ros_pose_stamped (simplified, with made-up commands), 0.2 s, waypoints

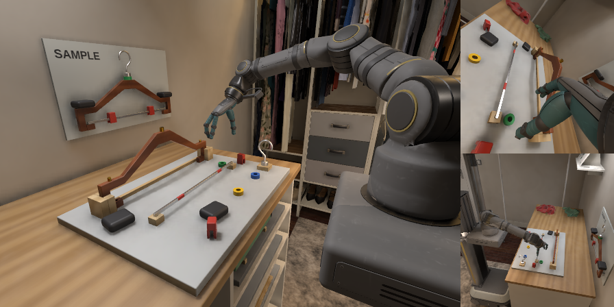R 543 -169 976, 0 0 -100, 50 87 0, 75, tips 13 -5 104, 18 82 106, 3 84 105. Base. Camera 163 471 1166, 45 -83 -33, -88 -48 0
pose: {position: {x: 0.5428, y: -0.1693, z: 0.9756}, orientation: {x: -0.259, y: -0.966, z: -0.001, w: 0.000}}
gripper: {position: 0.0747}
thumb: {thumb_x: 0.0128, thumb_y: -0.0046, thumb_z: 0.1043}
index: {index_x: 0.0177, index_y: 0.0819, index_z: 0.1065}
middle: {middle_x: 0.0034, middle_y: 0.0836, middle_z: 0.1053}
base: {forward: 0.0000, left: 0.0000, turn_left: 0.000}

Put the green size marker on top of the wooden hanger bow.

pose: {position: {x: 0.5428, y: -0.1693, z: 0.9131}, orientation: {x: -0.259, y: -0.966, z: -0.001, w: 0.000}}
gripper: {position: 0.0413}
thumb: {thumb_x: 0.0128, thumb_y: 0.0135, thumb_z: 0.1047}
index: {index_x: 0.0177, index_y: 0.0643, index_z: 0.1056}
middle: {middle_x: 0.0034, middle_y: 0.0642, middle_z: 0.1053}
base: {forward: 0.0001, left: -0.0005, turn_left: 0.000}
